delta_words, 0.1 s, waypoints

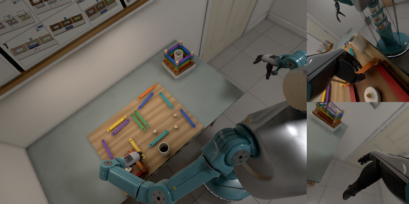R 514 901 611, 0 100 0, -31 0 95, 96, tips 15 -12 123, 21 106 124, 4 106 125. L -210 1005 135, 3 100 2, -76 3 -65, 17, tips 15 -30 125, 21 -62 126, 4 -62 126. Base. Camera 1070, -11 89 44, 99 12 0

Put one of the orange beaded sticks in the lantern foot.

R right 0 tipaway 0 L right 8 up 25 away 66 ccw 13 open 7t500502500i500496500m500496500 B500500500
